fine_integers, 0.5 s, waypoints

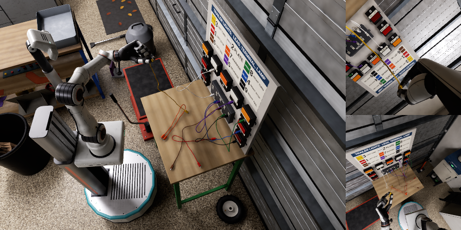R 423 309 547, 70 -67 24, 69 72 -1, 0, tips 22 53 177, 24 81 179, 9 64 89, -14 61 80, -31 59 72. Base. Camera 557 -707 1564, -2 53 -85, 100 -5 -5
42323,30924,54711,5032,12639,-6546,0,2169,5346,17665,2357,8136,17863,915,6372,8879,-1396,6110,7956,-3111,5913,7239,0,0,0

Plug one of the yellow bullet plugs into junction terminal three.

38917,32074,60349,5089,12129,-6840,0,2368,7246,16965,2557,6135,17063,900,6341,8920,-1413,6145,7925,-3042,5883,7230,4,1,0
